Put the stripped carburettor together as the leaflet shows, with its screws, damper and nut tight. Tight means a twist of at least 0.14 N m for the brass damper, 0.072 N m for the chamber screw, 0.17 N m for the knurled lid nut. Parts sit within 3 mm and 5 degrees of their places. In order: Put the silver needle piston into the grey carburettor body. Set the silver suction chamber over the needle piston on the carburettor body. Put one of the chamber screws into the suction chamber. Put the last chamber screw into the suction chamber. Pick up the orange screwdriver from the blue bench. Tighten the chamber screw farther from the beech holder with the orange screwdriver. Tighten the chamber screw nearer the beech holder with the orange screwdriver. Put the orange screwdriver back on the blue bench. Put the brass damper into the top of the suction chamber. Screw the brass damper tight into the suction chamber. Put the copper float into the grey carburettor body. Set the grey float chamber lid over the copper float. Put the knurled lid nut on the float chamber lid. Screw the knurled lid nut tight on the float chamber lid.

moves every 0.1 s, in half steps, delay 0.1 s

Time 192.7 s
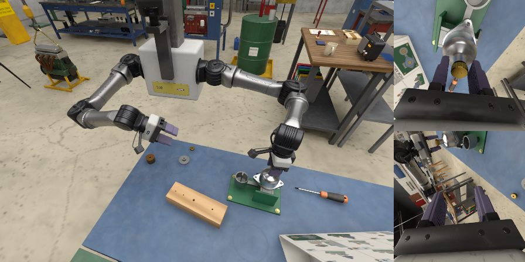C544 R477627372587549494451587503052e370630415 L572654351500600500506500600036e605615425

L501500502500380500500
L501500502500380500500
L501500502500380500500
L500500500499380498500
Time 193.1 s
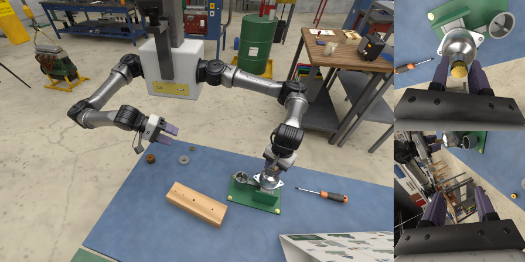C544 R477628372587549494451587503052e370630415 L572654351500600500427500568036e606616425

L500500500499380498500e502496503
L500500500500380500500
L501500502500380500500
L499502503500380500500
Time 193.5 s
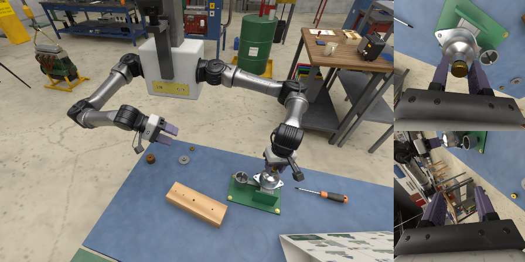C544 R477627372587549494451587503052e370630415 L572654351500600500401500486036e606615425

L498500501499380498500
L498500501499380498500
L498500501500380500500
L500500500500378500500e502492499
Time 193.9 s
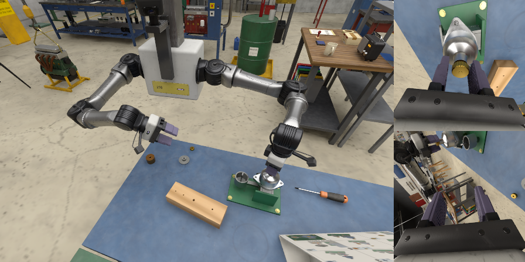C544 R477628372587549494451587503052e370630415 L572654351501600500448500415036e606616425

L500500500500378500500
L499498498500380500500
L498500501500380500500
L497500499500388500478
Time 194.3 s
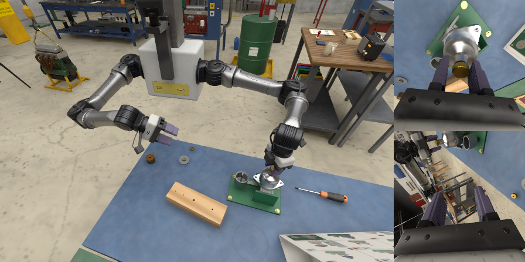C544 R477627372587549494451587503052e370630415 L571654351500600500533500406036e606615425

L500500500500428500500
L500500500500472500500
hold
L500500500500510500500
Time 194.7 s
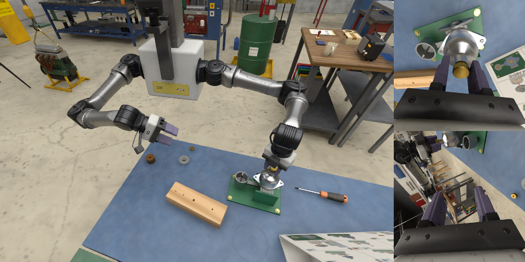C544 R477627372587549494451587503052e370630415 L571654351500600500570500429031e606615425

L498500504502550499500
L498500504502594499500
L498500504501616502500
L498500504501620502500
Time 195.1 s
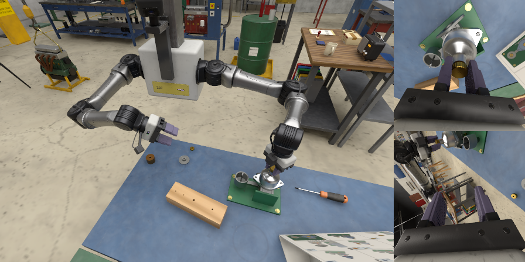C544 R477627372587549494451587503052e370630415 L572654351501600500532500405026e606615425

L499500505503622501500
L500500504502622499500
L500500504502620499500
L500500504503620501500
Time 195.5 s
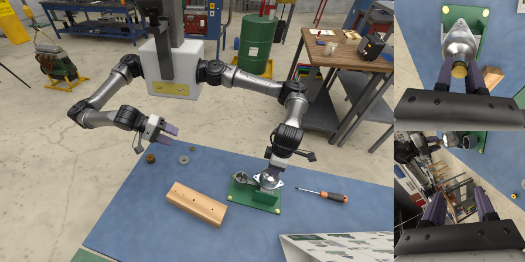C544 R477627372587549494451587503052e370630415 L572654351501600499448500414026e606616425

L499500503503622501500
L501500502502622499500e501494502
L501500502500620500500
L501502502500620500500
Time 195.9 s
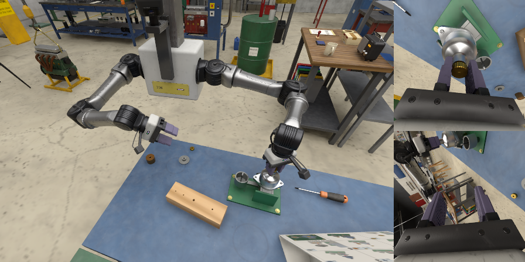C544 R477627372587549494451587503052e370630415 L572654351500600499401500485026e606615425

L501502502502620499500
L501502502502620499500
L500502500500618500500
L500502500500618500500
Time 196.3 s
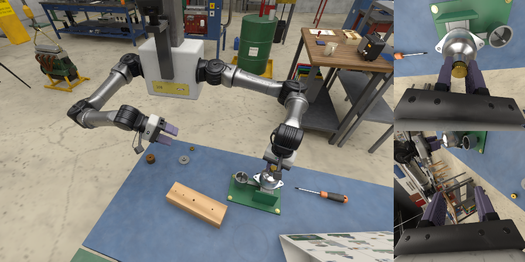C544 R477628372587549494451587503052e370630415 L572654351500600499425500566026e606615425

L500502500500620500500
L500502500500620500500
L497502499500618500500
L497502499500618500500e501492497
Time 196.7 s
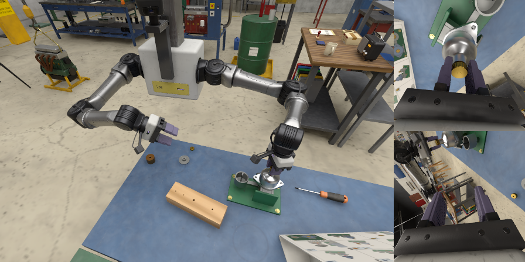C544 R477628372587549494451587503052e370630415 L572654351500600499502501600026e606616425

L498502501500620500500
L500500500500616500500
L497500499502596499500
L497500499500568500500
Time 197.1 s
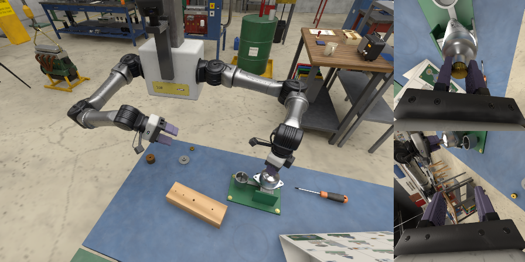C544 R477627372587549494451587503052e370630415 L572654351500600500576500565026e606615425

L499500498500536500500
hold
L497500499500504500500
hold
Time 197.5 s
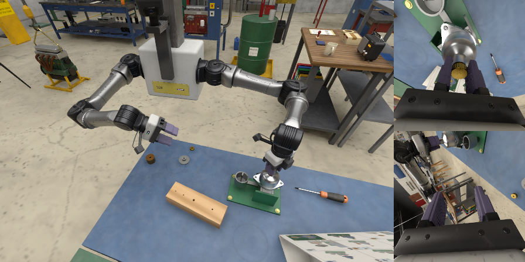C544 R478628372587549494451587503052e370630415 L572654351500600500588500547026e606615425

L497500499500502500510
hold
hold
L499500498
hold
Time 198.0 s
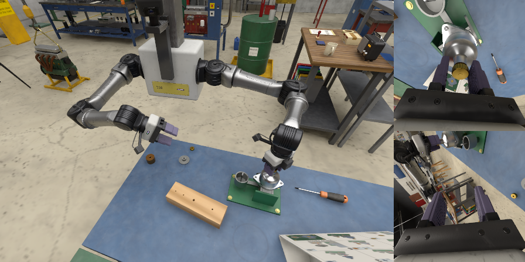C544 R477628372587549494451587503052e370630415 L571654351500600500589500547036e606615425

hold
hold
R485516511500500512514 L503476501500496500500
R468536521499498523500 L508454502497488499500
R453552531501498534500 L524458505491468496500
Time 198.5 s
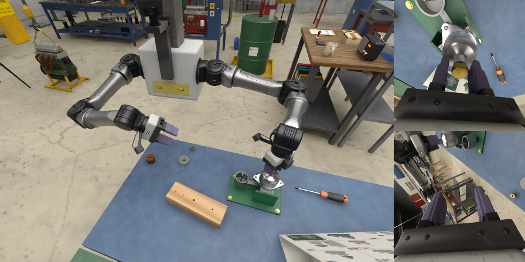C544 R476629373585552494448585503052e369629415 L572652351500600500588500547036e605615425

R446560538500498541500 L538478510487446494500
R440564541500498544500 L546488513484436493500
R439564539502496545500 L546490513484434496500
R439564539502496545500 L545488511480434497500
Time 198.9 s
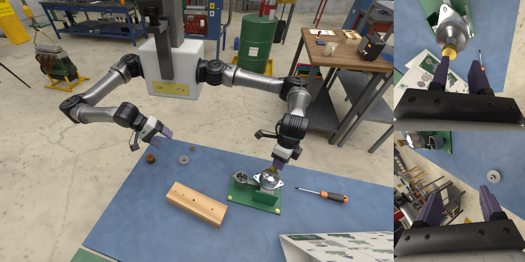C544 R465641381568573494427568502066e362624418 L579646353505600492567502574036e608612430

R439562539502496545500 L548488512478434498500
R439564542502496545500 L548488512479436500500
R438562540503496546500 L546488513478436501500
R438562540503496546500 L545488511476436502500
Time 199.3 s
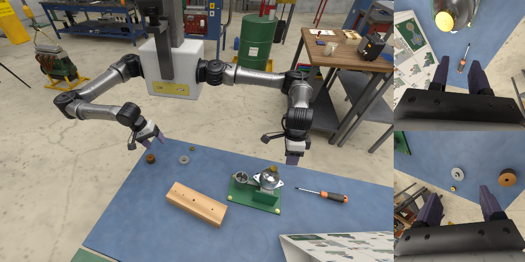C544 R452655389541591497409541501066e357619420 L588644355512598482525514596036e612609439

R439560539502496545500 L547488510473436506500
R445562536502494540500 L548488512473438509500
R453562531504496535500 L546488513474440508500
R472558520503498521500e503510498 L538490510478450506500
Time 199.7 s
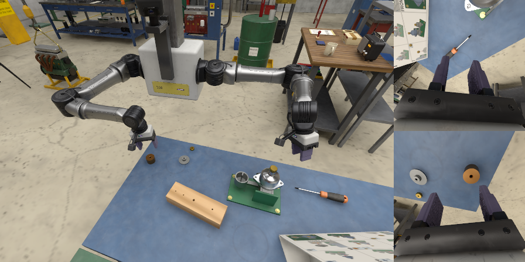C544 R439668397510600499401510498066e356617420 L598641358520594472479532592036e615606448

R490552506e508516498 L527492507481462506500
R498532501499500503500 L515496503489480504500
hold
R500500500 L500500500
